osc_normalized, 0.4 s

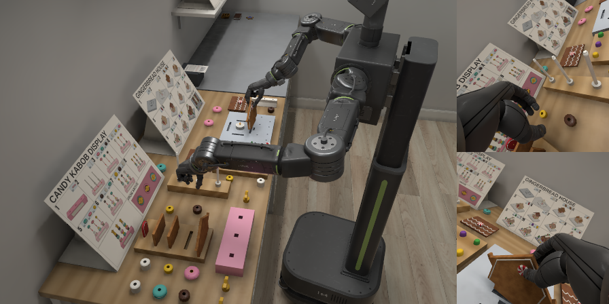R 452 -20 140, 10 30 -95, 96 20 17, 3, tips 13 34 104, 18 50 106, 4 48 105, -8 34 56, -18 33 50. L 438 520 162, 0 0 -100, -94 34 0, 24, tips 13 -21 104, 20 -58 105, 5 -57 105, -8 -34 56, -18 -33 50. Base. Camera -25 1277 969, 33 -72 -62, -91 -41 -1

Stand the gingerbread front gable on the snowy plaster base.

[-0.003, -0.009, -0.063, 0.032, -0.065, 0.106, 1.00, 0.000, 0.000, 0.000, 0.000, 0.000, 0.000, 0.000, 0.000, 0.000, 0.000, 0.000, 0.000, 0.000, 0.000, 0.000, -0.001, -0.002, 0.001, 0.000, 0.000, 0.000, 0.41, 0.000, 0.000, 0.000, 0.000, 0.000, 0.000, 0.000, 0.000, 0.000, 0.000, 0.000, 0.000, 0.000, 0.000, 0.000, 0.000, 0.000, 0.000]
